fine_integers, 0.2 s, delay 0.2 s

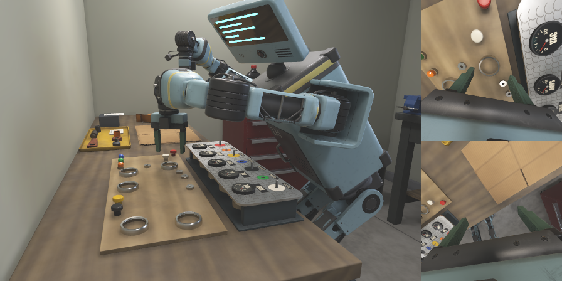R 448 -324 1077, 0 0 -100, -22 -98 0, 110. L 533 63 895, -1 0 -100, -92 40 0, 75. Base. Camera 544 1014 1152, -15 -96 -24, -99 15 0
44776,-32421,107722,31205,-3470,44,11000,53301,6320,89543,17135,-26250,12,7506,0,0,0

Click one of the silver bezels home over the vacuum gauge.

44759,-32413,107695,31209,-3472,38,11000,53797,6154,87805,17216,-26201,86,7506,-10,17,0
